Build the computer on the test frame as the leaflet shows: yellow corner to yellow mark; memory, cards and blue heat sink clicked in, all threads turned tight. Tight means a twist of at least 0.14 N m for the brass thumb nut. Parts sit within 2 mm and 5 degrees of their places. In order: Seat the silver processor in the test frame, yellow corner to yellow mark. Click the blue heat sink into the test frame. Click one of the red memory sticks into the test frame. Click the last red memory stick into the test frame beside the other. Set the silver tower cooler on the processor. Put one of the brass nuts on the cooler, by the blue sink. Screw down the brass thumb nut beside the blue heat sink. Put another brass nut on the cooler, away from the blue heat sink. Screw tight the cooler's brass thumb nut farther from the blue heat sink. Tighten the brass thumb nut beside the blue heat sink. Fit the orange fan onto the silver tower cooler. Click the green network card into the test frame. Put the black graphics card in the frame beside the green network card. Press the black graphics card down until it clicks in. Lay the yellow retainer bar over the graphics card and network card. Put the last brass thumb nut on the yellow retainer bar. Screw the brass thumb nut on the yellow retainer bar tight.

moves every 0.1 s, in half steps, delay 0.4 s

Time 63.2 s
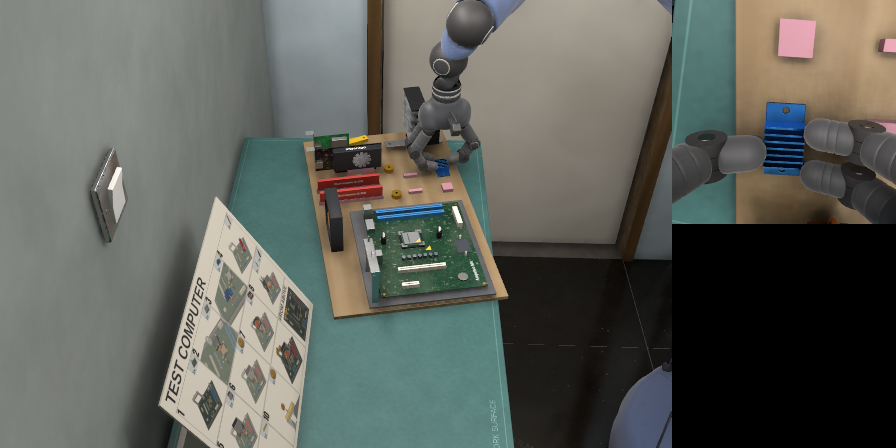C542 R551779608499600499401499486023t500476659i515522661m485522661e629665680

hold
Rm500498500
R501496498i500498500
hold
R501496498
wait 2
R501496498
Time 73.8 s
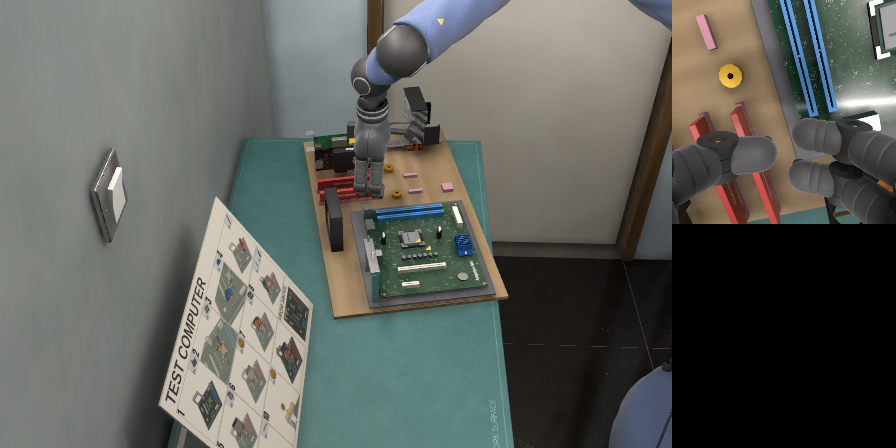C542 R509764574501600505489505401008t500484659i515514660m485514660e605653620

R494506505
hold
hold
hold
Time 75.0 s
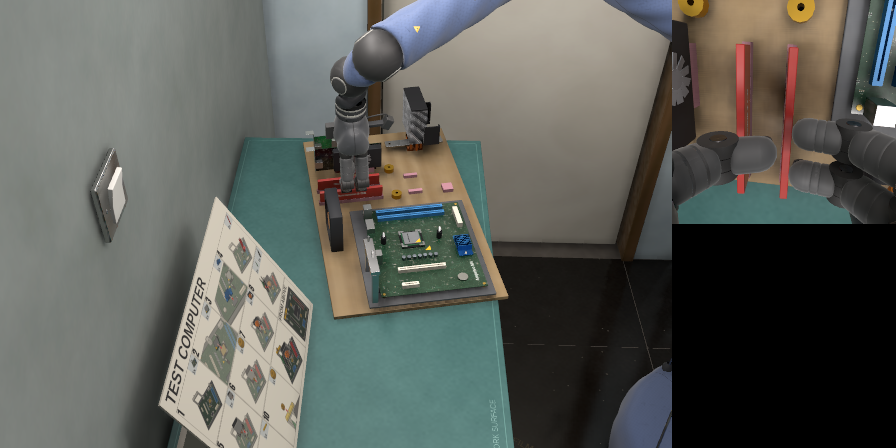C542 R501769580498599511514511402008t500484659i515514660m485514660e602657618

hold
hold
hold
R501498498t500505499i500495500m500496500
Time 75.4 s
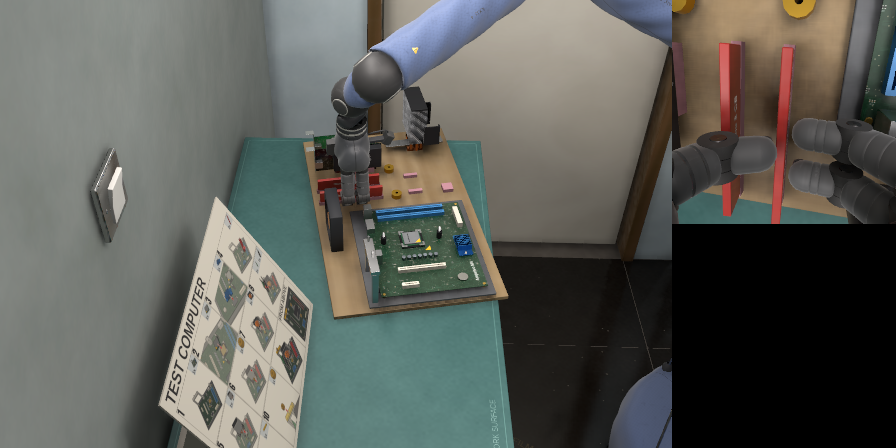C542 R501775580498599516514516402008t500484659i515514660m485514660e600660614

hold
Rt500505500i500495500m500496500
Rt500499500i500495500m500495500
Rt500499500i500499500m500501500
Rt500504497i500497498m500498499
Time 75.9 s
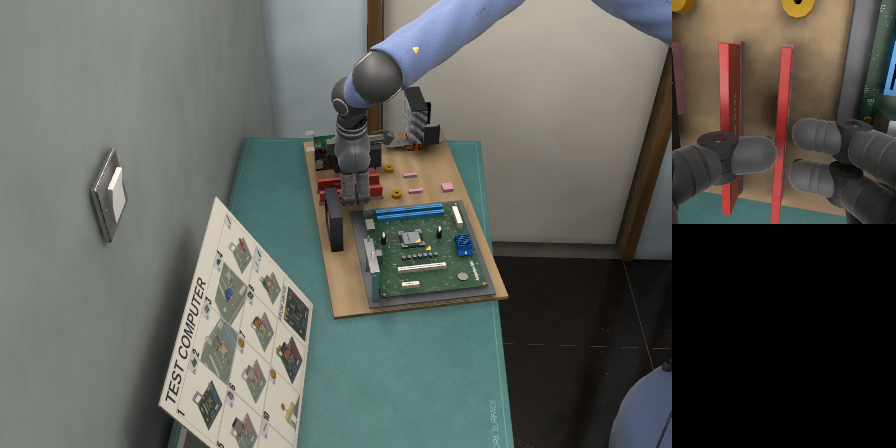C542 R501775580498599516514516402005t500486659i515513660m485513660e600660614

Rt500509495i500496497m500496497
Rt500508495
R501496498t500509495i500494496m500495497
Ri500493496m500494497
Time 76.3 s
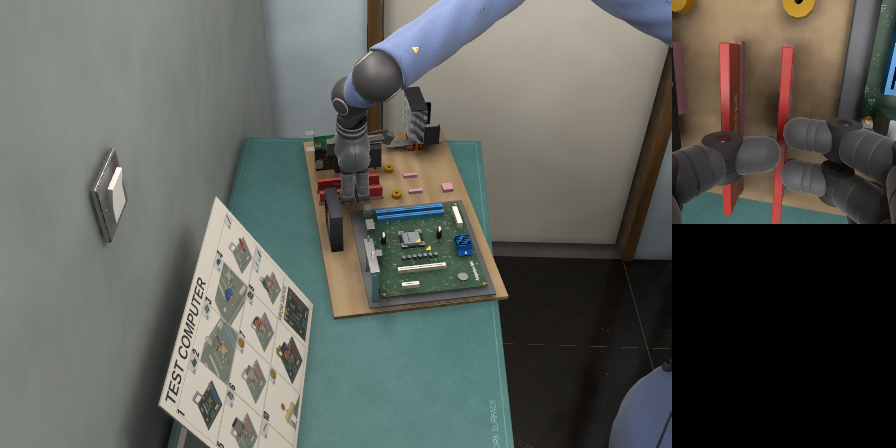C542 R501774580498599516514516402000t500486659i515509660m485509660e600660614

R502494497t500510495
Rt500510494m500493497
Rt500511494i500492495m500493496
hold
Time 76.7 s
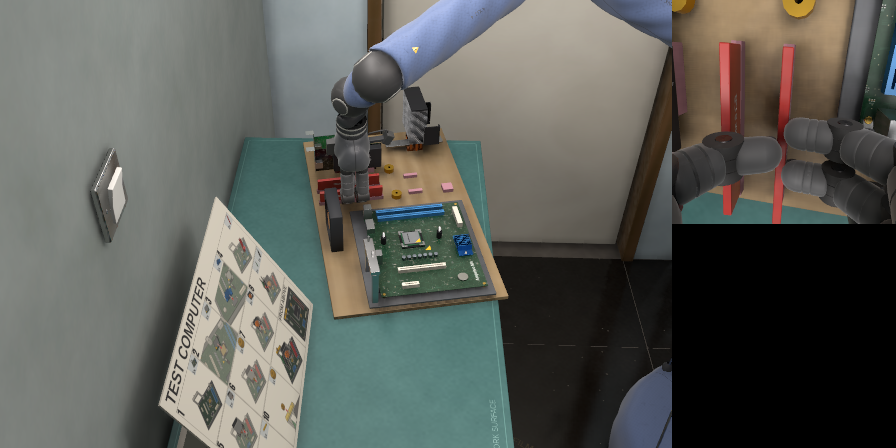C542 R501774580498599516514516402000t500487659i515509660m485509659e600660614

hold
R512474494t500511493i500491495m500492495
R527452487
R559440473496500499500e528458523
R584446462491500499500t500512492i500494497m500490495e537454544
R602456455491502499500e538462557
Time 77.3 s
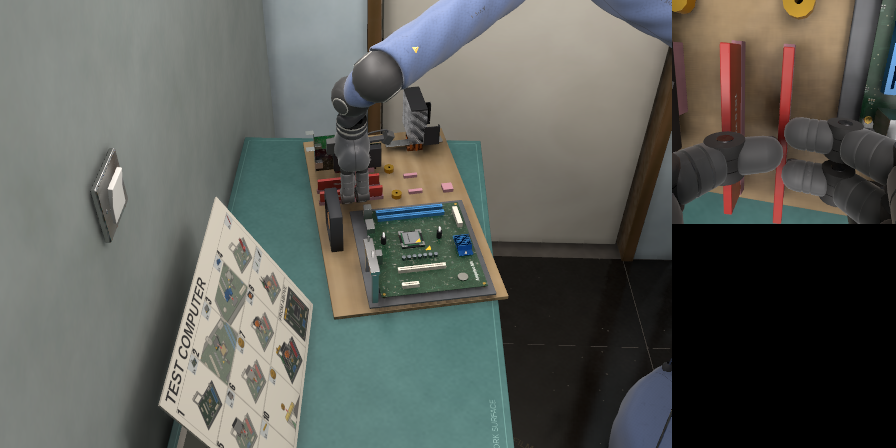C542 R501774580498599516514516402000t500488659i515510660m485510660e600659614

R598468457491502499500e534476559
R581496462491502499500t500508495i500496499m500495498e520494551
R561524473492500497500e504512542
R536536484495500496500e491522526
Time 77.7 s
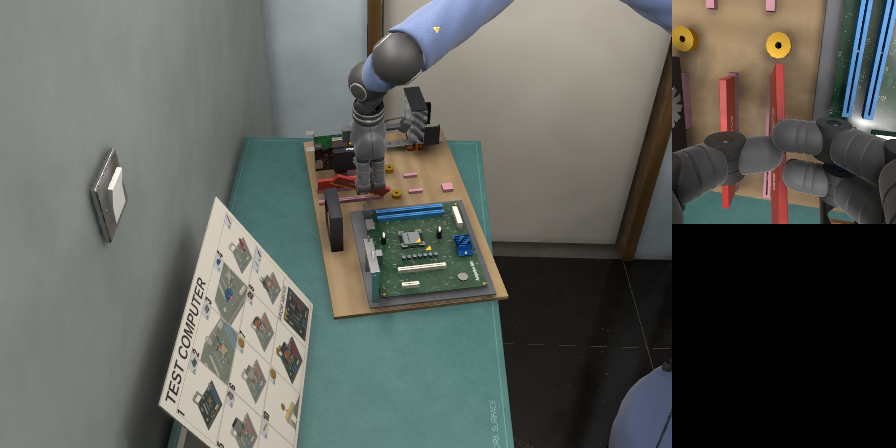C542 R511764575497599513514513402000t500489658i515502656m485510659e607651620

R515530493i500496499m500495498e489522512
R505518496t500507496e490516503
Rt500506497i500497500m500497499
Rt500502499i500501502m500500501
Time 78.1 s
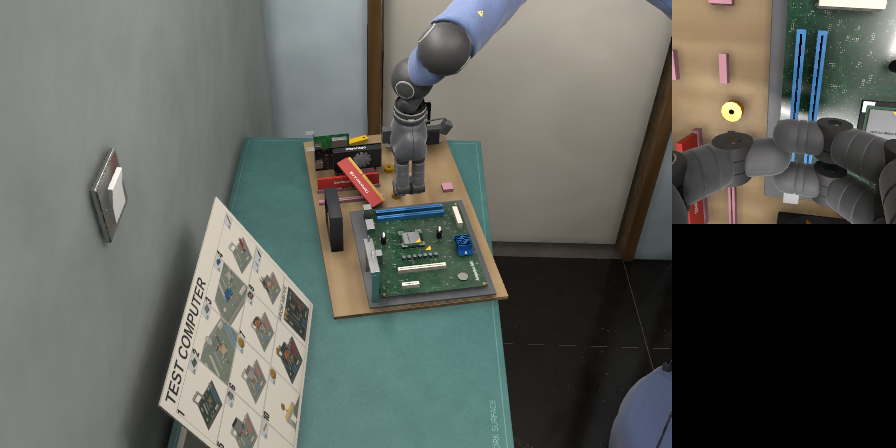C542 R529764567497600507513508401000t500493657i515503656m485504657e612648632

Rt500499500i500503502m500502501
Rt500499500i500504502m500502501
Ri500503502
Ri500501501
